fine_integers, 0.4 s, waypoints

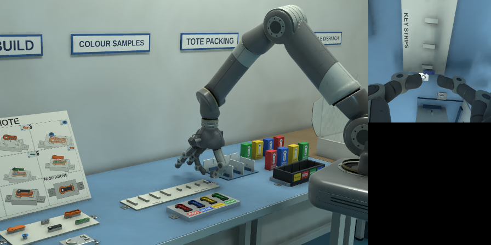R 614 -33 33, -1 0 -100, 99 -15 -1, 25, tips 0 -25 158, 30 125 157, 0 23 160, -30 125 157. Camera -378 1419 605, 59 -78 -21, -79 -61 3
61357,-3296,3281,-23792,-20478,130,2479,0,-2523,15772,3034,12466,15683,0,2286,16045,-3034,12452,15687

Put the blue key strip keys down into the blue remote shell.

61340,-3457,980,-23762,-20499,-18,2521,0,-2534,15759,3034,12496,15682,0,2275,16053,-3034,12458,15679
